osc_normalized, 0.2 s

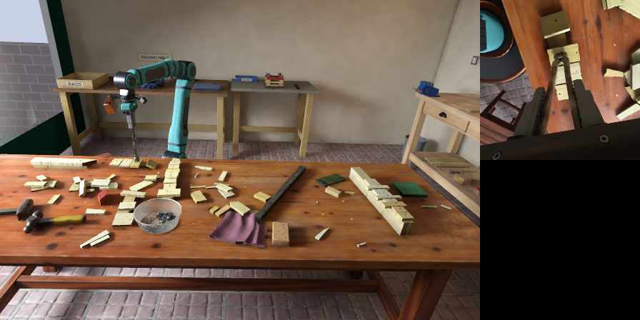R 394 -133 1010, 1 3 -100, 100 0 1, 34. Base. Camera 1882 379 1543, -90 3 -44, 2 100 4

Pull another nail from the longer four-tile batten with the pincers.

[-0.006, 0.049, -0.004, -0.058, -0.011, 0.000, 0.99, 0.000, 0.000, 0.000]
